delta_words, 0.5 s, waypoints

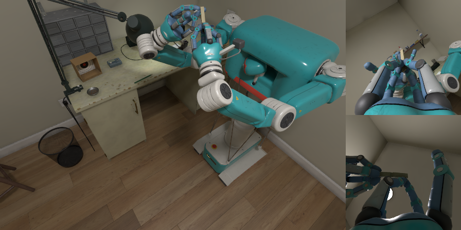R 74 222 586, 77 -62 -14, -51 -74 44, 0, tips 0 0 119, 75 0 122, 0 5 123, -84 0 118. L 91 247 533, -8 -38 92, 100 -3 7, 4, tips 0 9 124, 5 0 123, 0 -8 123, -5 0 123. Camera 1540, 0 77 64, 100 -1 0

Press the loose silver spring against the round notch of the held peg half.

R left 2 up 2 away 4 tipnear 1 cw 28 tipleft 13 open 1t500501500i500500500m500490495r500500500 L up 1 away 1 tipright 1 close 4t502482489i483500489m505525482r512500493
